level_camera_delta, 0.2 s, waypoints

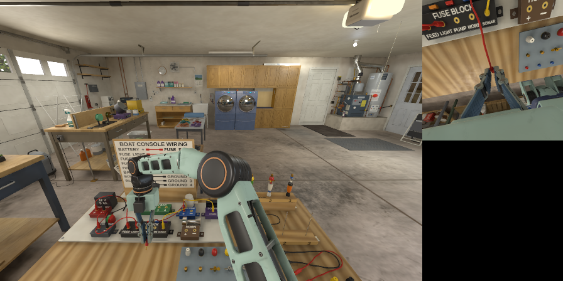R -244 539 413, 2 98 -22, 100 0 6, 11. Base. Camera 681, 0 34 94, 100 0 0

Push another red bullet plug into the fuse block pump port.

R489487520518493501489
